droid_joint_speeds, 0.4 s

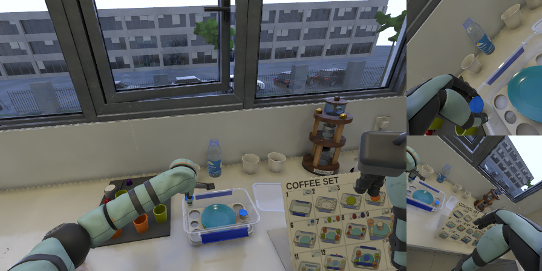R joints 150 66 -94 126 133 -94 117, 363 -73 1213, 0 -1 -100, 100 0 0, 81, tips 13 -10 103, 18 89 104, 3 90 105. L joints 52 48 -34 90 63 -106 100, 606 304 895, 0 -1 -100, -86 -51 1, 24, tips 12 -20 105, 18 -57 105, 3 -57 105. Torso joints 236. Base. Camera 153 42 1393, 83 36 -43, 38 -92 -5

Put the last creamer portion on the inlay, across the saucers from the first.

[0.01, -0.03, 0.00, -0.02, 0.01, 0.00, 0.01, 0.00, 0.000, 0.000, 0.000, 0.000, 0.000, 0.000, 0.000, 0.000, 0.000, -0.17, -0.12, -0.10, -0.31, -0.35, 0.59, -0.27, 0.89, 0.000, 0.000, 0.000, 0.000, 0.000, 0.000, 0.000, 0.000, 0.000, 0.000, 0.000, -0.001, 0.001]
